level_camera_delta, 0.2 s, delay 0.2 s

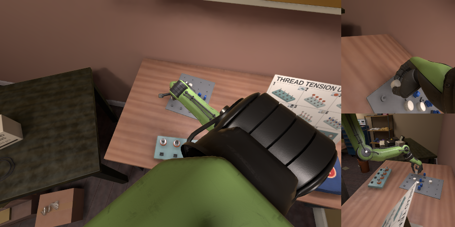R 17 735 501, 0 100 0, -6 0 100, 17, tips 15 31 124, 24 64 125, 6 63 125, -10 43 56. Base. Head -40 62. Camera 785, 0 88 47, 100 0 0

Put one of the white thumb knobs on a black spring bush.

R504468420500488500486t501510497i499494498m500495498r500500500 B500500500 E500500
